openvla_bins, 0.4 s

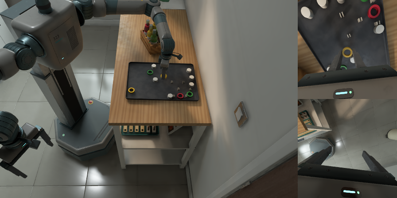R -432 230 794, -4 59 81, -45 71 -54, 128. L 102 -162 1406, -3 59 80, -21 78 -59, 40. Base. Camera 1941, 4 -59 -80

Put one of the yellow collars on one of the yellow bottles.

128 128 128 128 128 128 255 122 55 132 128 128 128 60 128 128 128
